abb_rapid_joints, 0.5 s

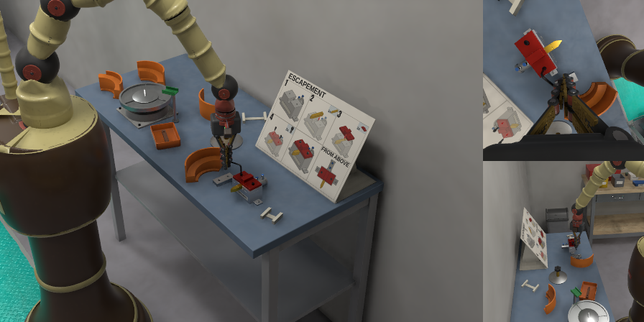R joints 32 28 37 87 1 29 -100, 509 -290 98, -1 1 -100, -93 37 1, 0. Torso joints 389. Base. Camera -355 -1879 1380, 41 71 -58, 86 -51 -1
MoveAbsJ [31.5,27.5,36.5,87.1,0.6,29.1,-100.3], vmax, fine, tool0;
g_MoveTo 0.0;
Set_torso [389.5];
Set_base [0.0,0.0,0.0];

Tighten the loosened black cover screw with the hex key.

MoveAbsJ [29.1,30.4,34.9,83.5,1.3,31.7,-98.4], vmax, fine, tool0;
Set_base [-0.1,-0.1,0.0];
